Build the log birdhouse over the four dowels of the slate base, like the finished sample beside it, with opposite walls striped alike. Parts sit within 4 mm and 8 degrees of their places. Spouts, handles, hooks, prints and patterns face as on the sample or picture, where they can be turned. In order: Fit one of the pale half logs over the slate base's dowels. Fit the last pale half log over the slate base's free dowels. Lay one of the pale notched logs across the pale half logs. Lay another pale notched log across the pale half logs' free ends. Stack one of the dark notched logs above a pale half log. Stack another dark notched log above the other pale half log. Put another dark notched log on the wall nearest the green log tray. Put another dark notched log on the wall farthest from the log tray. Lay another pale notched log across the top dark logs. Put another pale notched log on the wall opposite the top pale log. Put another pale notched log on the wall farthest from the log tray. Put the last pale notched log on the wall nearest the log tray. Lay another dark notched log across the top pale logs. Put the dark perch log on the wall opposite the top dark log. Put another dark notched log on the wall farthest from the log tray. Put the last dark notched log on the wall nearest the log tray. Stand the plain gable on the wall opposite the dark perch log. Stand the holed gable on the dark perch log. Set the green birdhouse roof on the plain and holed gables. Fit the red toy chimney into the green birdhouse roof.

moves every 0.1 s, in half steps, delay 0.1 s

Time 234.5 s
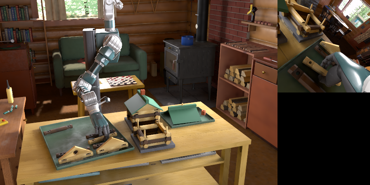C520 R449696620502600501557500418022t515528625i523565626m506565626r490540566l478539560e406656716

Rt500502499i500498499m500498499
Rt501508498i500496499m499496498r500500499l500500499
R501498503t501514496i499494498m500494497r500500497l501500497
R503482502t502518495i499492498m499492497
R506464502500498500500r500500497
R512452500500494500500i499491497m499491497r500500497l501501497
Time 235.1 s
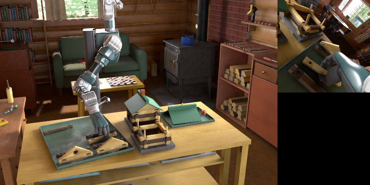C520 R449694620502600501558500418017t515530624i524563626m506562626r490540563l479539557e405655716

R514452500500490500500t501516495
R522454500500486500500r500500497
R527458499500482500500r500500497l500500498
R535460497500478500500
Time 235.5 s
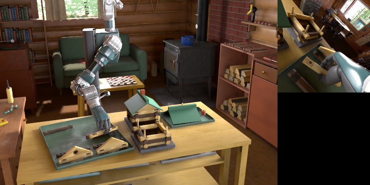C520 R451686620502600501563500422017t515530625i524562625m506562626r490540560l479540555e404652712

R538464496500476500500r500501497l500500498
R544468495500472500500
R548472493500468500500
R552476493499464502500r499501499l500501499
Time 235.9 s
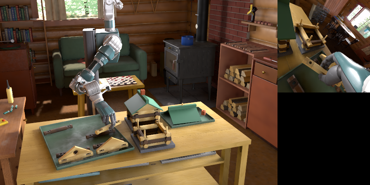C520 R459678618502600501575499434017t515530624i524562625m506562626r491541557l479540552e405648705

R555478493499462502500
R558478492500462500500
R558478492500462500500r500502499l500501499
R558478492500460500500
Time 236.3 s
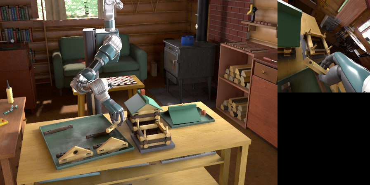C520 R470673616501600501590500457017t515530624i524562625m506562626r490542556l478541551e410643694

R558478492500460500500
R559478493500462500500
R559478493500462500500
R557478494500462500500
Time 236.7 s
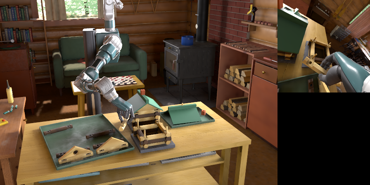C520 R482669613501600502599500484017t515530624i524562625m506562626r490543556l478542551e418637684

R557480494500462500500
R555482493500462500500
R552484493500464500500
R543494497500472500500
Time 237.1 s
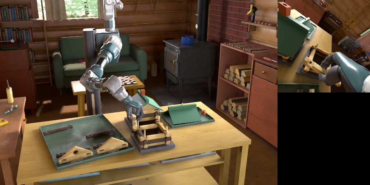C520 R493665611501600502599499512017t515530624i524562625m506562626r490543556l478542551e430631674

R532504499498480499500
R519516500498488499500
R511522502500492500500
R505520503
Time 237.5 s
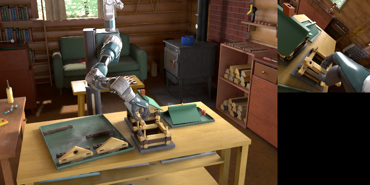C520 R500665610501600501596499528017t515530624i524562625m506562626r490543556l478542551e438627670

hold
hold
hold
hold
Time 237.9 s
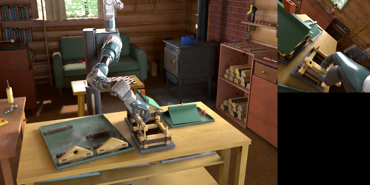C520 R500668610501600502596499529017t515530624i524562625m506562626r490543556l478542551e439627670

R503504507
R502508508497498501500
R502510508
R501510506
R501512506
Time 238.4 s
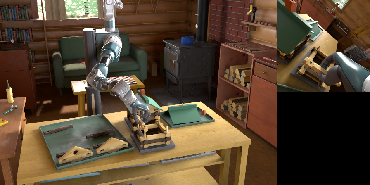C520 R501669610500600501595499530017t515530624i524562625m506562626r490543556l478542551e438628670

R501514506
hold
hold
hold
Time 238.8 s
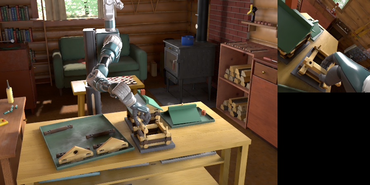C520 R501672610501600501595499530017t515530624i524562625m506562626r490543556l478542551e439629671

hold
hold
hold
R501500506
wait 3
R499514504
R499528504
R497538505
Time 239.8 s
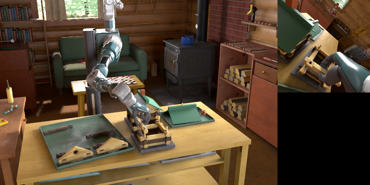C520 R500673610501600501595499530017t515530624i524562625m506562626r490543556l478542551e439630671

R497538505
R497530505
R498522506
R498514506
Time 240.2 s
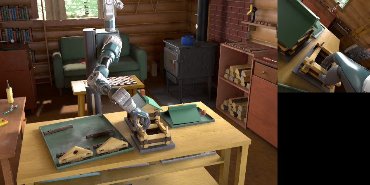C520 R500680611501600501595499530017t515530624i524562625m506562626r490543556l478542551e439632672

R499510504
hold
hold
R499500504t501513496i499493498m500494497
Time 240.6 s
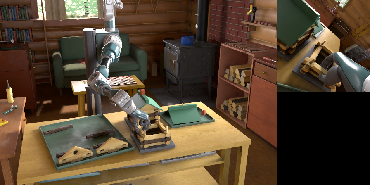C520 R500681611501600501595499530017t515530624i524562625m506562626r490543556l478542551e440632672

Rt500504499i499498499m500498499
Rt500499500i500501500m500501500
Rt500499500i500501500m500501500
Rt500498500i500501500m500501500
Rt500497500i500502500m500502500
R502500504t500496500i500504500m500503500
Rt500497500m500504500
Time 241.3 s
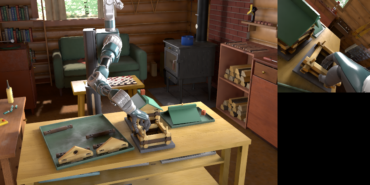C520 R500682610501600501595499530023t514527624i524566626m506565626r490543556l478542551e440632672

R502496504i500502500
R501484506500502500500r500499502l500499501
R497470508500504500500t501500500m500500499r500498506l500498505
R492466509500508500500r500498504l500498504
